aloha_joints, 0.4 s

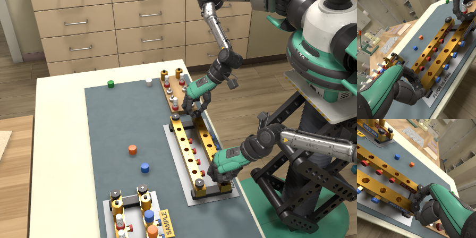R joints 85 52 -104 134 32 -84 100, 403 -120 71, 0 0 -100, 99 -17 0, 15, tips 2 32 122, 25 60 124, 8 65 125, -10 41 60, -21 40 54. L joints 86 72 -101 126 52 -45 40, 437 177 71, -1 0 -100, -87 49 1, 15, tips 25 -33 123, 23 -65 125, 5 -61 123, -10 -40 61, -21 -40 55. Torso joints 264. Base. Camera 821 857 945, -26 -72 -65, -94 34 0
[1.494, 1.250, -1.755, 2.202, 0.908, -0.778, 0.692, 0.16, 0.025, -0.033, 0.123, 0.023, -0.065, 0.125, 0.005, -0.061, 0.123, -0.010, -0.040, 0.061, -0.021, -0.040, 0.055, 1.489, 0.909, -1.808, 2.334, 0.566, -1.460, 1.744, 0.15, 0.002, 0.032, 0.122, 0.025, 0.060, 0.124, 0.008, 0.065, 0.125, -0.010, 0.041, 0.060, -0.021, 0.040, 0.054, 0.264, 0.000, 0.000, 0.000]

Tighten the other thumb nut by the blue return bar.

[1.537, 1.262, -1.780, 2.123, 1.266, -0.660, 0.137, 0.00, 0.012, -0.058, 0.112, 0.021, -0.048, 0.119, 0.006, -0.052, 0.120, -0.010, -0.041, 0.058, -0.021, -0.041, 0.052, 1.466, 0.783, -1.763, 2.273, 0.651, -1.700, 2.006, 0.00, 0.017, 0.060, 0.113, 0.022, 0.050, 0.121, 0.005, 0.049, 0.119, -0.010, 0.041, 0.057, -0.021, 0.041, 0.052, 0.263, 0.000, 0.000, -0.001]
